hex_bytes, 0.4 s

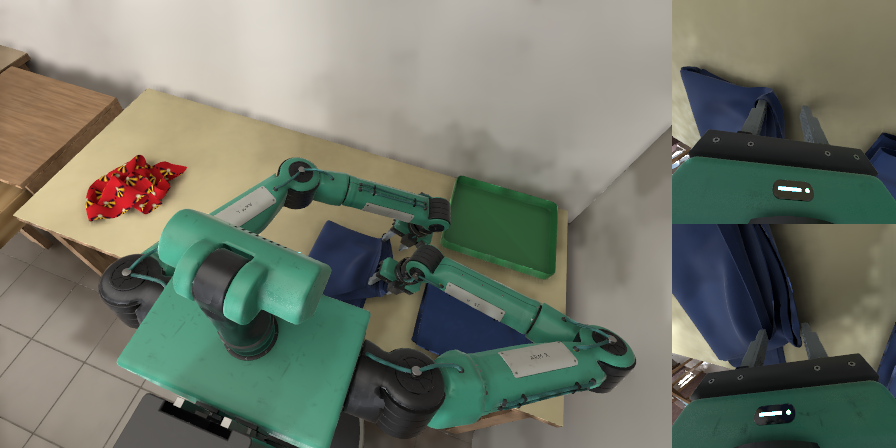R 164 968 428, -37 92 13, 87 39 -31, 50. L 214 969 572, -36 92 13, 86 39 -32, 50. Base. Camera 1006, 3 84 55, 100 -4 0

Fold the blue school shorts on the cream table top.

7FE88C7E85A38048068BE80188F7E05907FC8028B3800800800
